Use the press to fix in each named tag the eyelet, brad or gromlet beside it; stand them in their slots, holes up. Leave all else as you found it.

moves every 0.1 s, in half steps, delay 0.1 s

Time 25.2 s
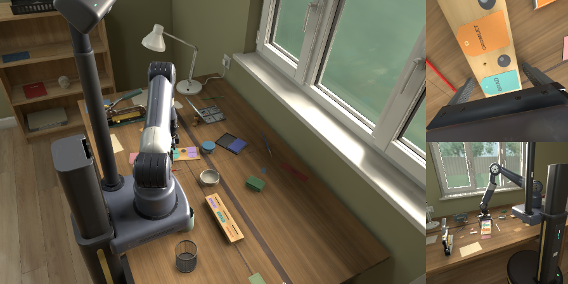C542 R458794552500600500486500599110e459658517

hold
R500480498
R500458498500500500460
R498438500500500500460
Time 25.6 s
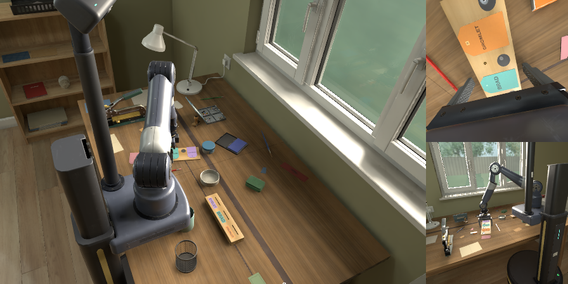C542 R458790552500600500486500599109e459654516

R494424504500498500460
R484412509500498498460
R473404515500498498460
R469400519500498498460
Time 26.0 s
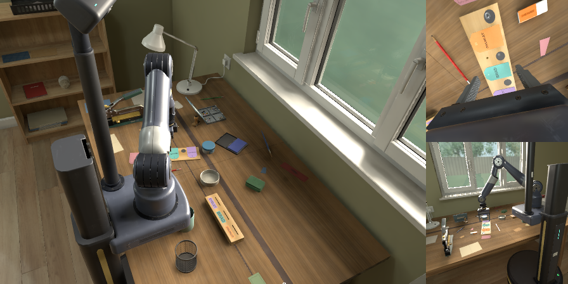C542 R453769555501600501484500599069e456642507

R469400521500498496460
R469398521500498496464
R469398521
R471398521500498498500
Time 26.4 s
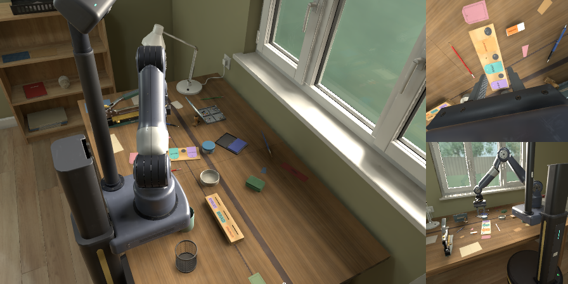C542 R446746560503600501483500598033e452632497

R473398521500498496500
R477398521500496496500
R485398521500494496500
R505394520500494494500
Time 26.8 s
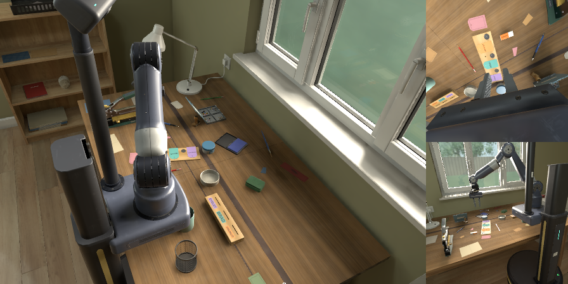C542 R442727564506600501480500598028e450626490

R523396515502494492500
R540398506502496492500
R548404496500496494500
R554406492500496496500
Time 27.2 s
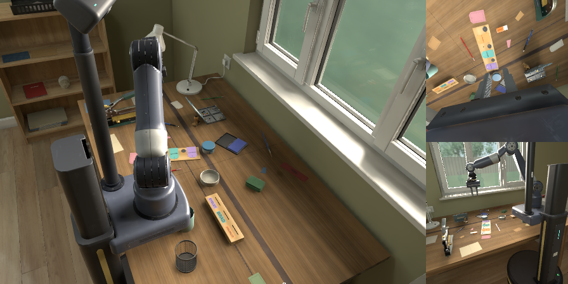C542 R451702566511599503475500597028e453621484

R556406490500496496500
R552418490500498496500
R544430492500498496500
R532450493
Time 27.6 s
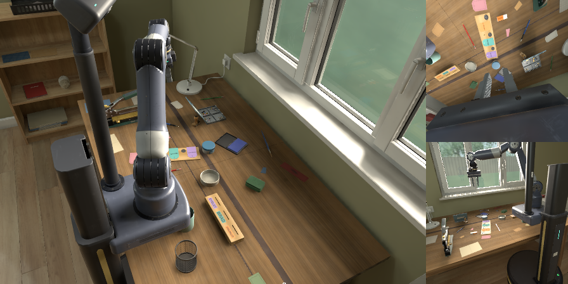C542 R461685564514599504473500596028e457618478

R520468495
R510484496
R502494498
hold
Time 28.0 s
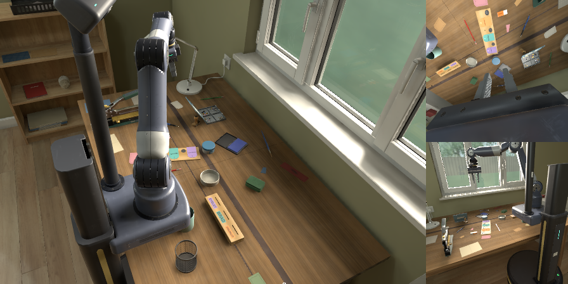C542 R463682564514599504473500596028e458618477

hold
hold
B497503501
B491509503
B484517506
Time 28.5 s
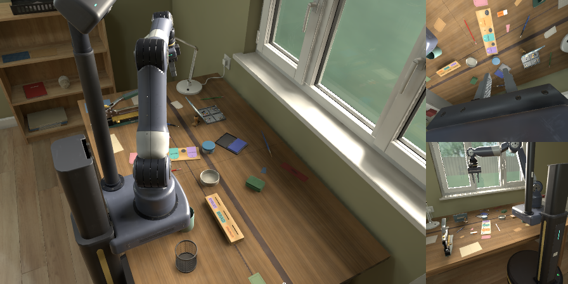C542 R462683565514599504473500596028e455618478

B478523508
B473529510
B467534512
B462539514
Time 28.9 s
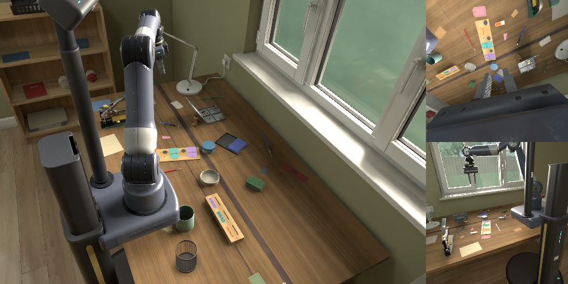C542 R441683571514599504470500595028e438618484

B459542516
B456545517
B454547517
B453549517
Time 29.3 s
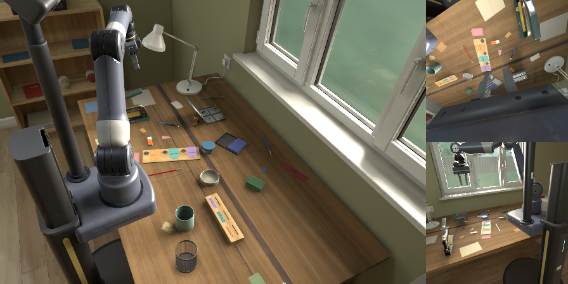C542 R412683578514599505466500594028e410618492

B451550518
B452548518
B454547517
B456545516
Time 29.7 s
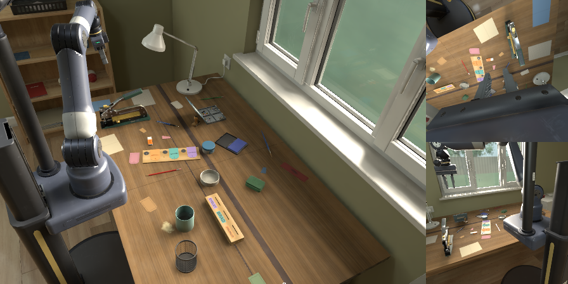C542 R376683586514599505461500592028e378618500

B459542515
B463538514
B468533512
B474528510
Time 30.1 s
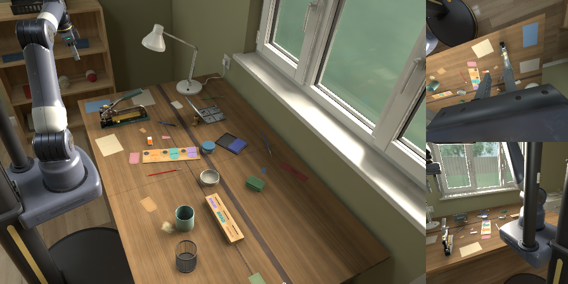C542 R342683591513599506457500590028e353618504

B480522508
B485516506
B491509503
hold
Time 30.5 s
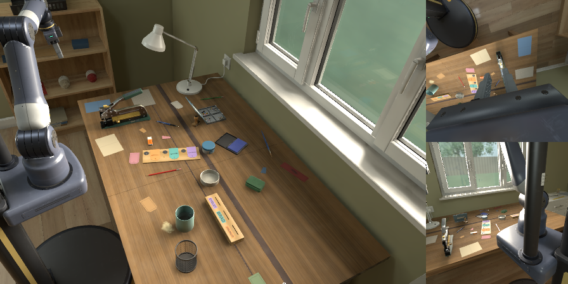C542 R330682592513599506455500589028e342618506

hold
hold
hold
hold
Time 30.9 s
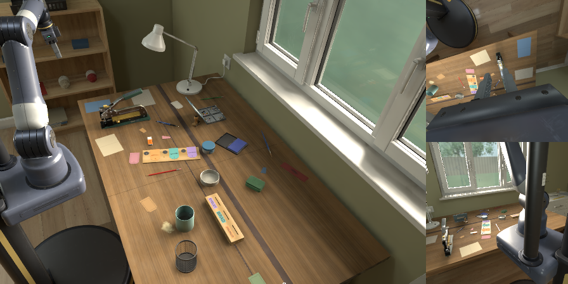C542 R330683592513599506455500589028e342618506

hold
hold
R502502498
R502510498e500512502
R500518498e500522502
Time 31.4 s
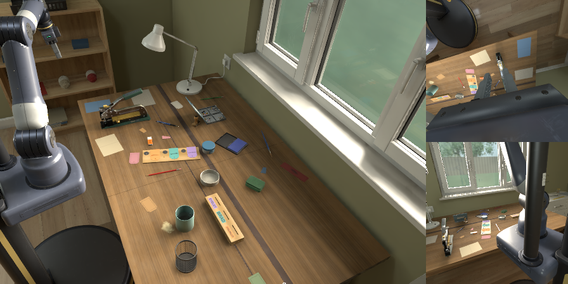C542 R330684592513599506455500589028e342618506

R500526498e500530500
R500534498e500536500
R502542498e500540500
R502548498e500542502
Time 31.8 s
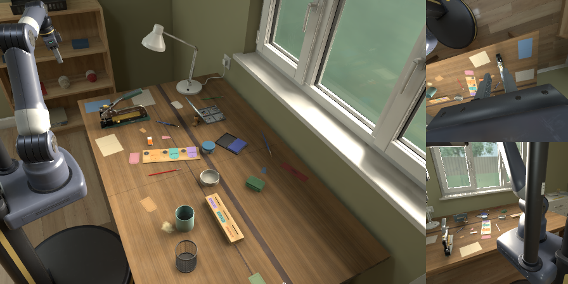C542 R330692592513599506455500589028e342626506

R502546498e500542502
R500544496e500542500
R500540496e500542500
R500540498e500542500
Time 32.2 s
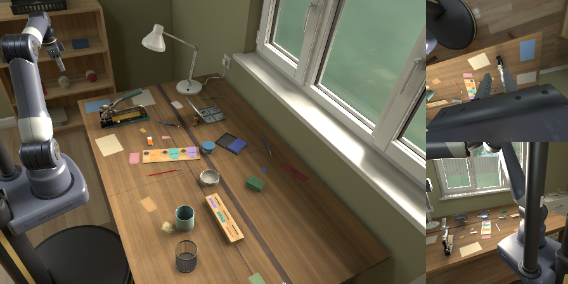C542 R330703592513599506455500589028e342635506

R502540498e500542502
R502540498e500542502
R500538498e500542502
R500536498e500542502
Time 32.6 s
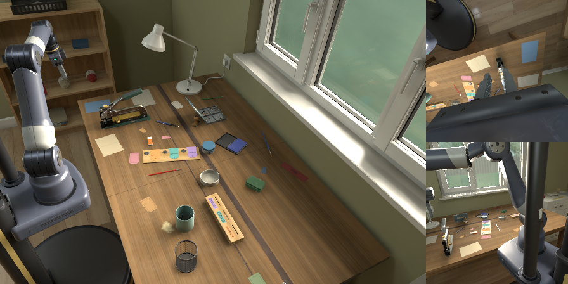C542 R330711592513599506455500589028e342644506

R500540498e500542500
R502544498e500544502
R502540498e500542500
R502540498e500542500
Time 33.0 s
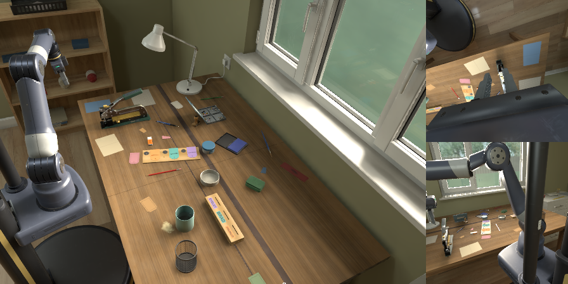C542 R330720592513599506455500589028e342653506

R500538498e500542500
R500540498e500542502
R500542498e500542502
R500538498e500542500
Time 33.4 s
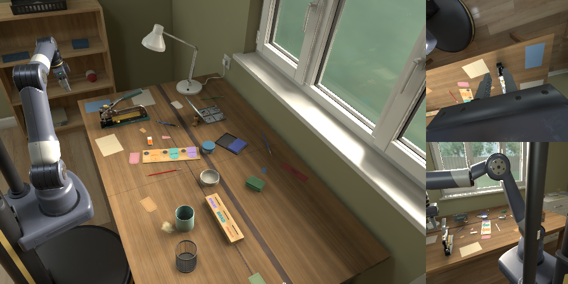C542 R330729592513599506455500589028e342662506

R502540498e500542500
R502540498e500542500
R502542498e500542502
R500538498e500542500
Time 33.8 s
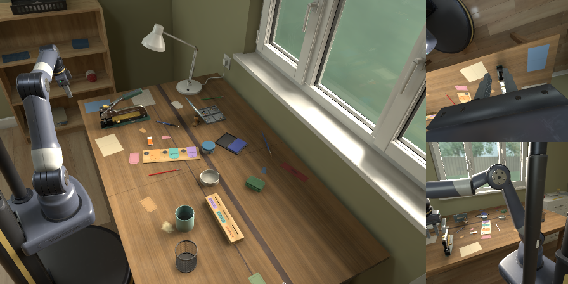C542 R330739592513599506455500589028e342672506

R500538498e500542500
R500540498e500542500
R500540498e500542502
R500538498e500542500
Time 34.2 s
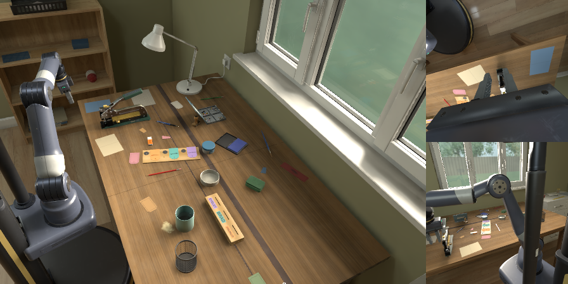C542 R330748592513599506455500589028e342681506

R502530498e500542500
R502522498e500534500
R500512498e500520500
hold
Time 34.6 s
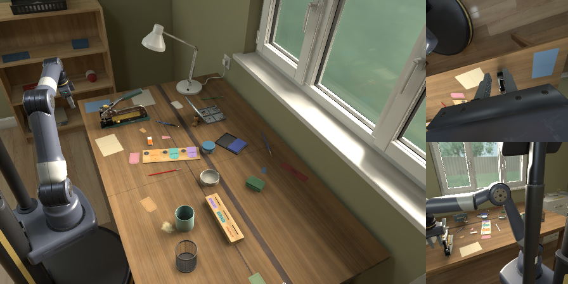C542 R330752592513599506455500589028e342687506

hold
hold
hold
R516500507
R531500513
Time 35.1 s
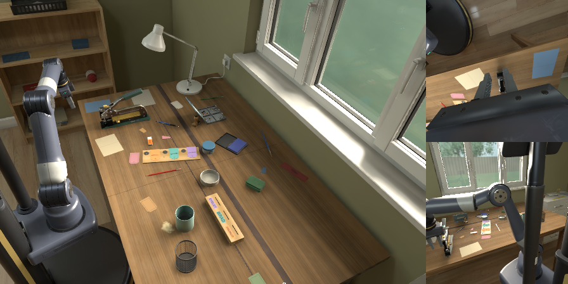C542 R331752593513599506455500589028e342688507

R551500522
R565500529
R577500535
R584500538
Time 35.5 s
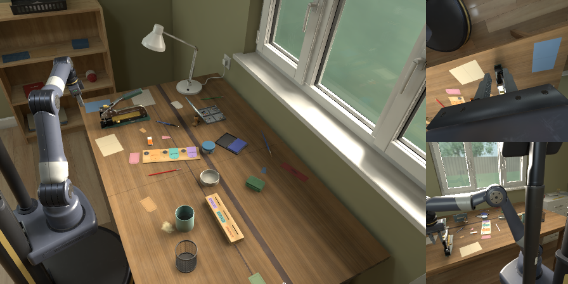C542 R344752599513599506455500589028e346690511

R588500540
R584500538
R573500533
R561500527
